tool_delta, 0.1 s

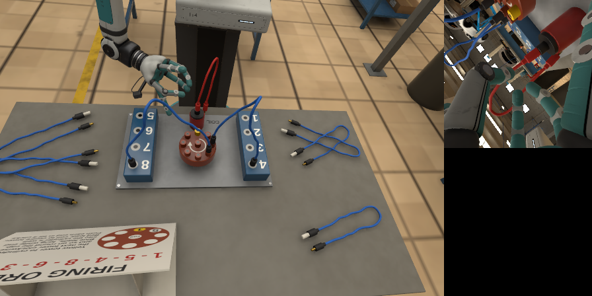R -55 576 587, 88 26 -40, 41 2 91, 26, tips 0 -21 146, 112 -36 130, 13 16 146, -12 17 146, -111 -36 131. Base. Camera 1537, 10 84 54, 99 -12 0

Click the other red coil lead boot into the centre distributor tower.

R498500497500500500501t500500499i501499499m500500500r500499500l498499498 B500500500
